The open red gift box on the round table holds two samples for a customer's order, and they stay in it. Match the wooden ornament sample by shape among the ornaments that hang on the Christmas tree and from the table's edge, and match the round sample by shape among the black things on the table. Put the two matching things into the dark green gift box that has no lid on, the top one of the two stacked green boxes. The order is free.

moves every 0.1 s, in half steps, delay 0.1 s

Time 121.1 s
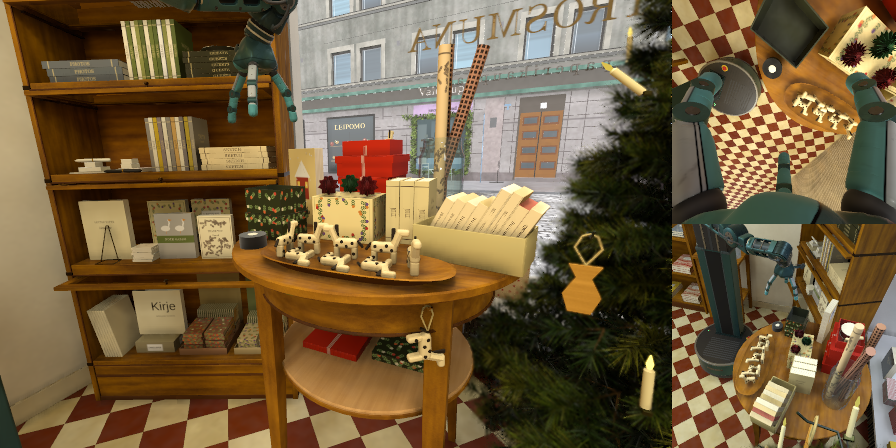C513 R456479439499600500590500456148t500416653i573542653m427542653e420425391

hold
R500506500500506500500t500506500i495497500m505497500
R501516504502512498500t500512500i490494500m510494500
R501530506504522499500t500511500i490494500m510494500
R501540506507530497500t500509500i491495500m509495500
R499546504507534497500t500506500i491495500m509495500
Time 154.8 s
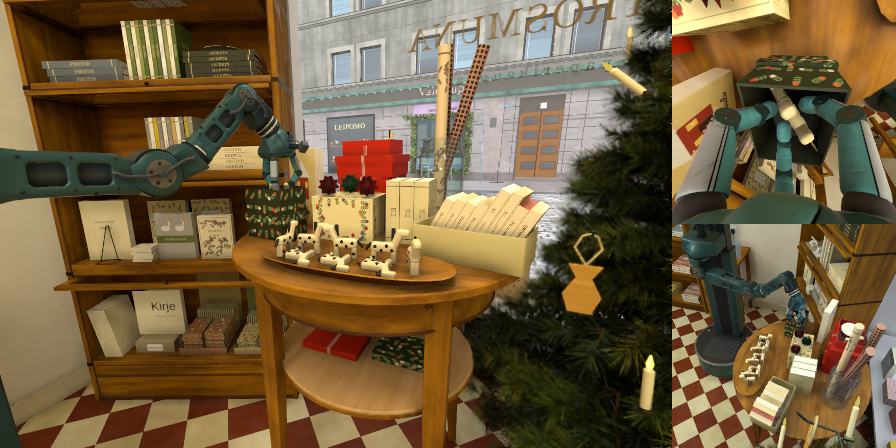C513 R462526462503599516410509458026t500482653i525515653m485509651e409509405

R500486500
R500472500
R498460500
R498456500
R500460502
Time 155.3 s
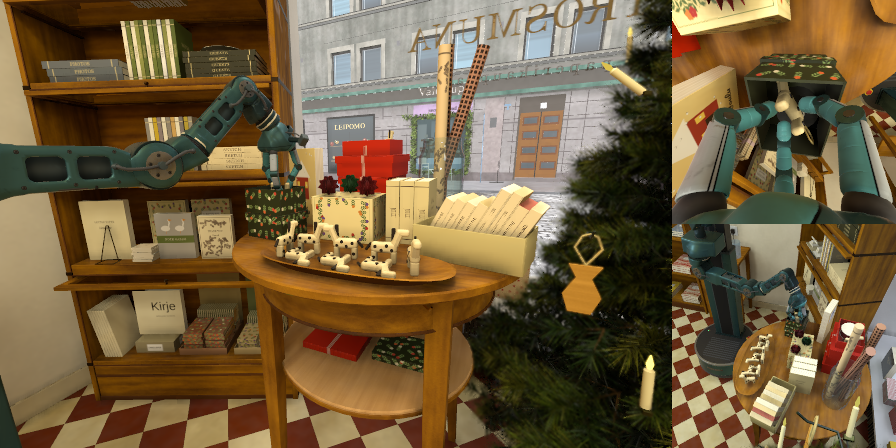C513 R462521463503599516410509458027t500482653i525515653m484509653e410504405

R500470500
R500484500
hold
R500500500
hold
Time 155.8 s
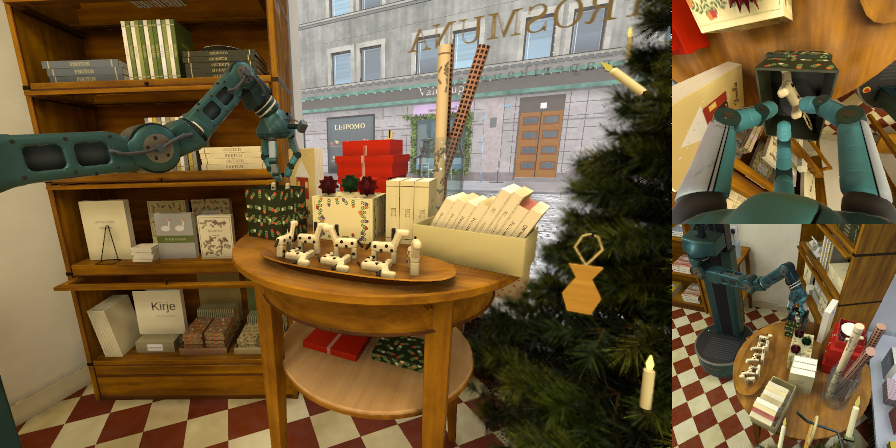C513 R462514463503599516410509458027t500482653i525515653m484509653e409498405

R496498497t500494500i495497500m495503500
R486486484t500489500i499500500m491505500
R474472470t500484500i505503500m486508500
R462458456t500483500i512507500m484509500
R455452449t500482500i515509500m483510500
R460458454t500482500i516509500m484510500
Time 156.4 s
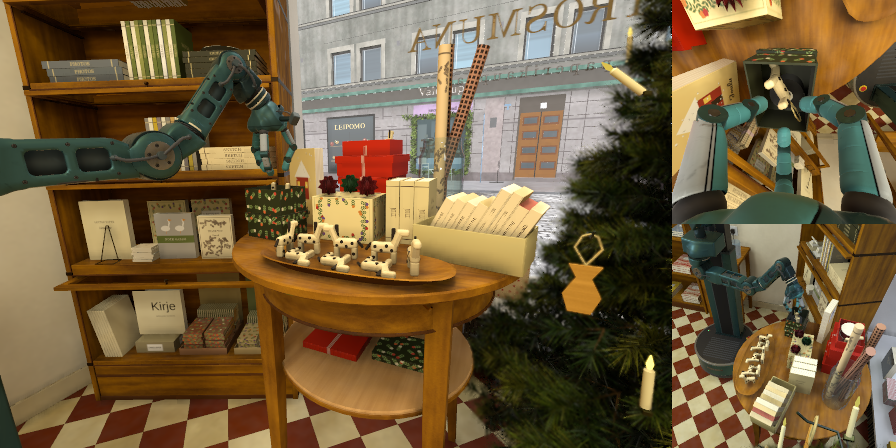C513 R456509457503599517410510458049t500466653i528516653m472516653e409501405

R470470467t500485500i514508500m486508500
R484484482
hold
hold
hold
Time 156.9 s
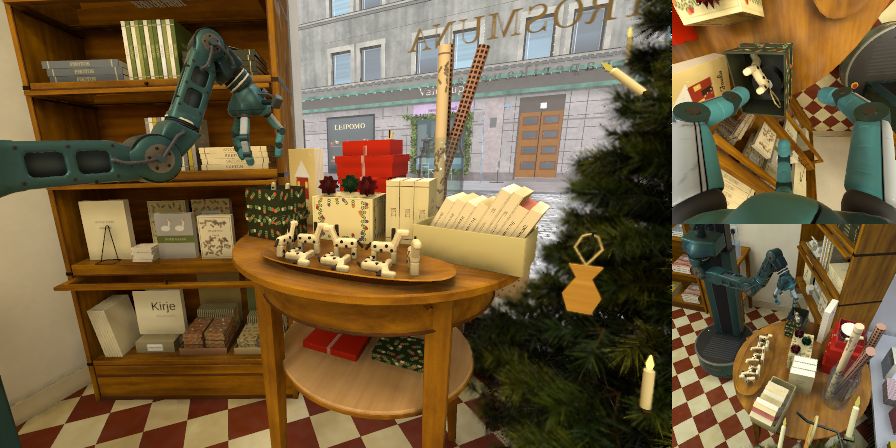C513 R450502450503599517410510458090t500446653i546527653m454527653e409502405

hold
hold
hold
hold
hold
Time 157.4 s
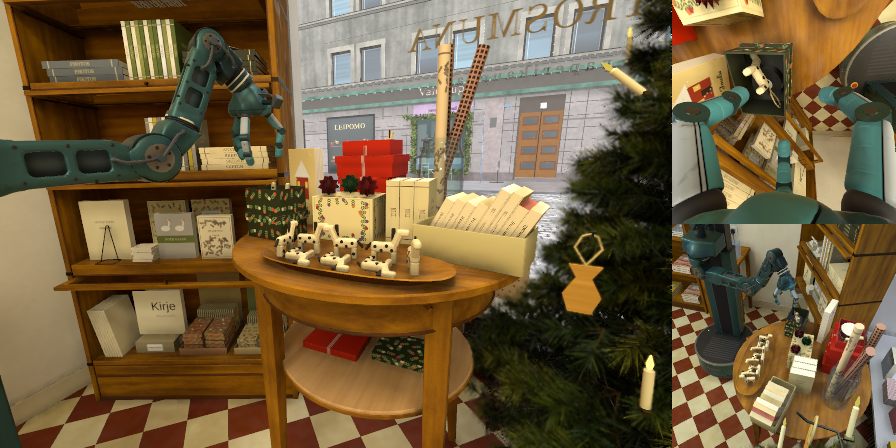C513 R450502450503599516410509458091t500446653i546527653m453527653e409502405

hold
hold
hold
hold
hold
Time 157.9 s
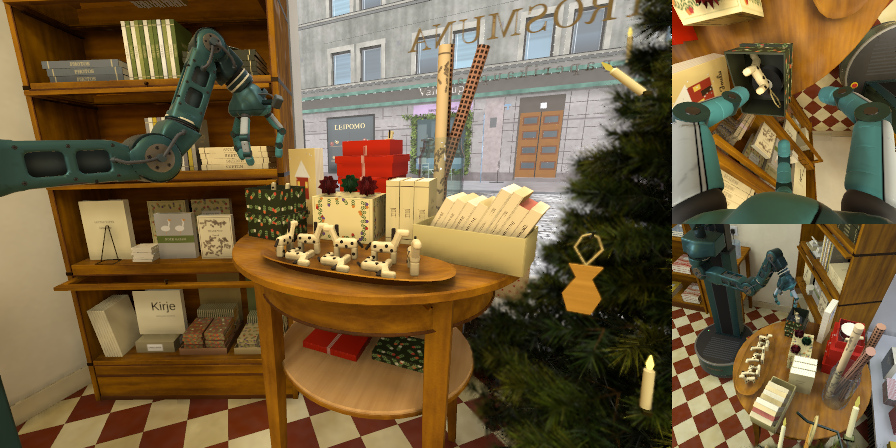C513 R450502450503599516410509458091t500446653i546527653m453527653e409502405

done
